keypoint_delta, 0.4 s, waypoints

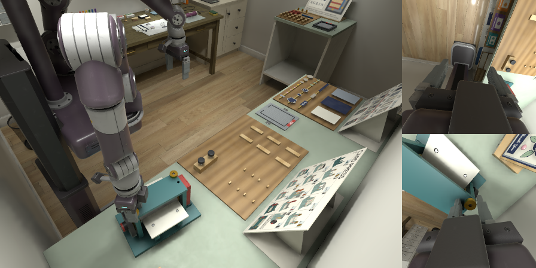R -163 673 365, 1 100 -1, -7 -1 -100, 37. L -76 532 946, 0 100 0, 70 0 -71, 94. Base. Camera 1679, 3 69 72, 100 -5 0

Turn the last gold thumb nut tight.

R499500499456499483543499515 L500500500 B500500500
